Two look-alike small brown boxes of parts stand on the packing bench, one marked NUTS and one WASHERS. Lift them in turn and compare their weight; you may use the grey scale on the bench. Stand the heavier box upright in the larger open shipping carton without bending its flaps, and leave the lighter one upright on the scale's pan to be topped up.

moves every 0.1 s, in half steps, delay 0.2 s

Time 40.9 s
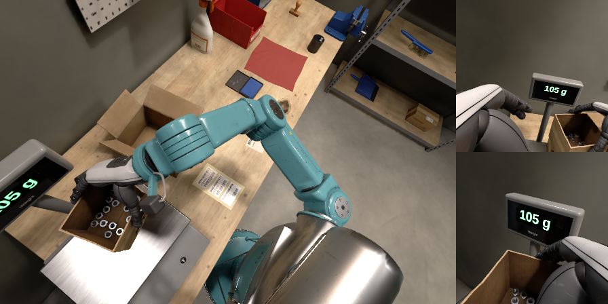C566 R461611269479582446407500536096t515487622i521608623m504603625e542614326 L466581216520566573598493479096t515512623i521394624m504394625e465608137

R518516607
R509522607501504498500
R504528604
R499536601500504500500
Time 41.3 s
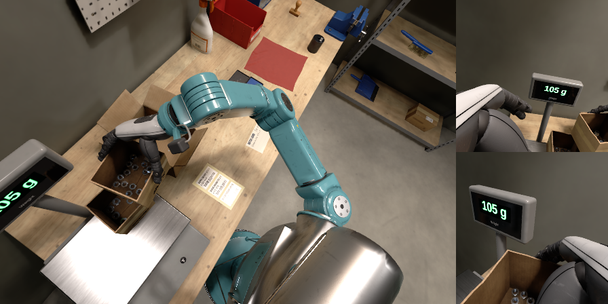C566 R466614291478582446407500537096t515487622i521608623m504603625e551621335 L466581216520566573598493480096t515512623i521394624m504394625e465608137

R494542601
R494548598
R494552594502502501500
R496556581503504499500
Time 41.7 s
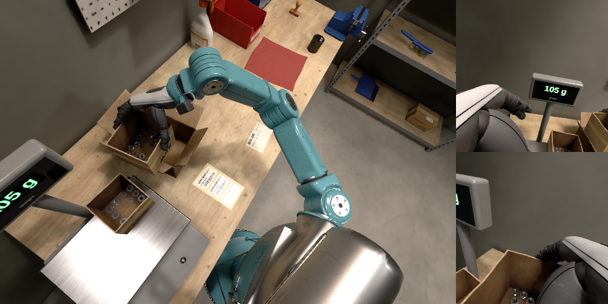C566 R465622312477581447408500540096t515487622i521608623m504603625e557628340 L466581216520566573598493480096t515512623i521394624m504394625e465608137

R496558568e519528510
R497554548500502500500e518524509
R498548530
R500534513
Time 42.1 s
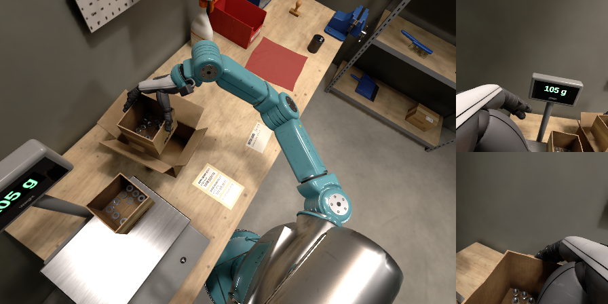C566 R464634329476582448409500541096t515487622i521608623m504603625e560634342 L466581216520566573598493480096t515512623i521394624m504394625e465608137

R500514504
hold
hold
hold
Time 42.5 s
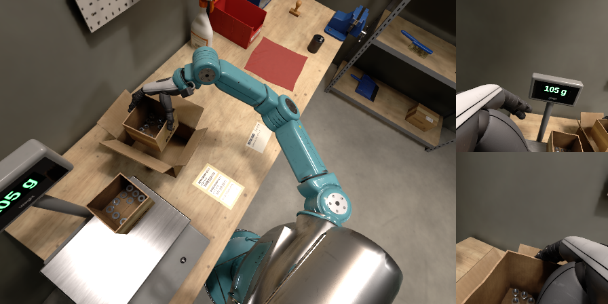C566 R464640332476582448409500541096t515487622i521608623m504603625e561637343 L466581216520566573598493480096t515512623i521394624m504394625e465608137

R498520499
R498546499
R500568500500502500500
R500574500
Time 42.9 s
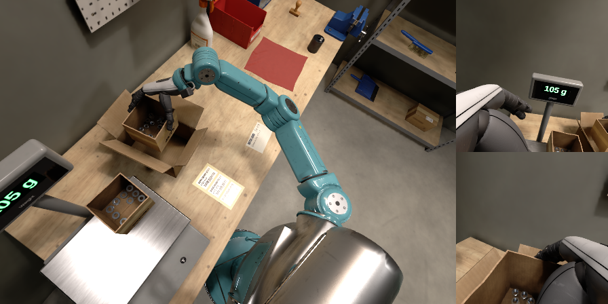C566 R464642331476582448409500541096t515487622i521608623m504603625e562639343 L466581216520566573598493480096t515512623i521394624m504394625e465608137

R500576500
R500574500
R500564500e515526501
R501552498e512518502
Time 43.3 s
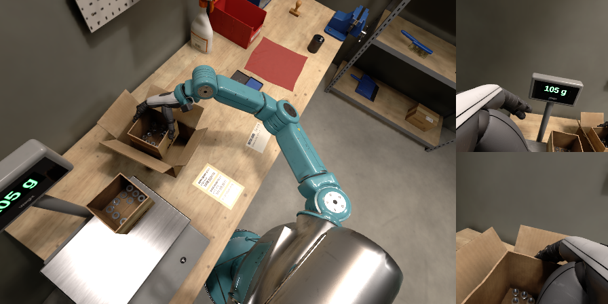C566 R464658331476582448409500542096t515487622i521608623m504603625e566648344 L466581216520566573598493480096t515512623i521394624m504394625e465608137

R501540498
R500532500
R499522502
R502518501t500503500i499493502m501494501
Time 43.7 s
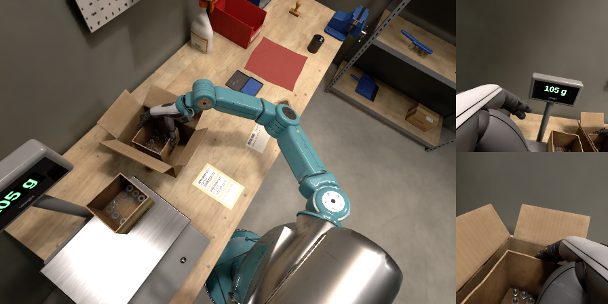C566 R464669331475582448409500542096t515487622i521608623m504603625e568651344 L466581216520566573598493480096t515512623i521394624m504394625e465608137

R500512500t500501500i500498501m500498500
R500506500t500499500i500501500m500501500
R500502500t500498500i500502499m500502500
Rt500498499i500501499m500502500
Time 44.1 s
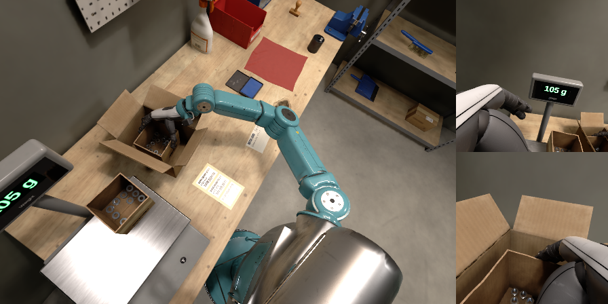C566 R464672331475582448409500542096t515486621i521609622m504603625e568652344 L466581216520566573598493480096t515512623i521394624m504394625e465608137

Rt500498499i500501499m500502500
Rt500496497i500505496m500507496
Rt500493496i500504497m500510495
R500494500t498495497
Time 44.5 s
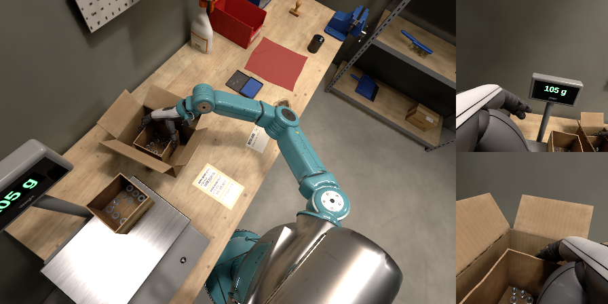C566 R464672331476582448409500542096t515482619i521613620m504607625e568653344 L466581216520566573598493480096t515512623i521394624m504394625e465608137

R500480500t500499500
R501464498
R504450497
R506436497
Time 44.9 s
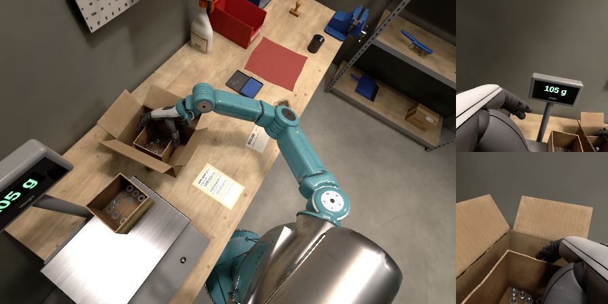C566 R464669331476582448409500542096t515477617i521615618m504615621e568651344 L466581216520566573598493480096t515512623i521394624m504394625e465608137

R514424494
R524414488
R539410482e519458508
R550410479e525456509
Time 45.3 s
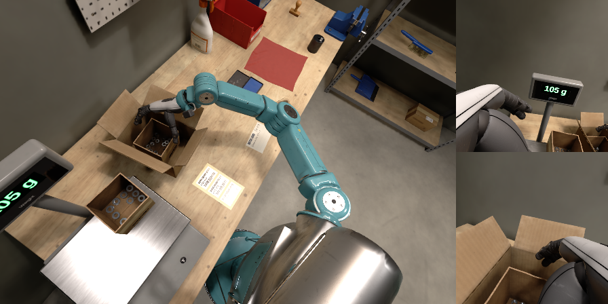C566 R466656330476582448409500542096t515478618i521615618m504615620e567645344 L466581216520566573598493480096t515512623i521394624m504394625e465608137

R553412476e526460507
R551418477
R545426479
R539438482
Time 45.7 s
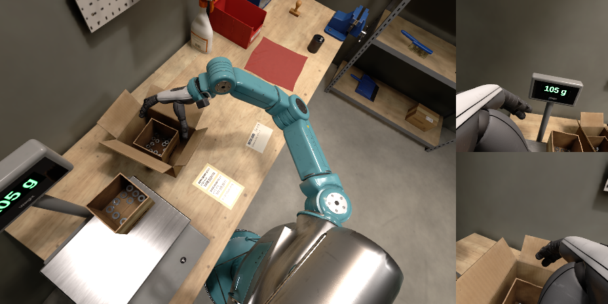C566 R476637326475582448409499542096t515478618i521615618m504615620e572636346 L466581216520566573598493480096t515512623i521394624m504394625e465608137

R530452486
R519466490
R509482496
hold
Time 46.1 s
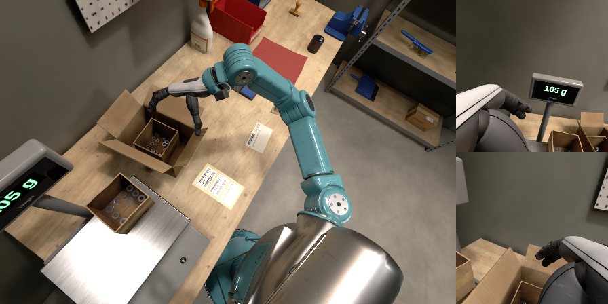C566 R484625322475582448409499542096t515478618i521615618m504615620e574632346 L466581216520566573598493480096t515512623i521394624m504394625e465608137

hold
hold
hold
hold
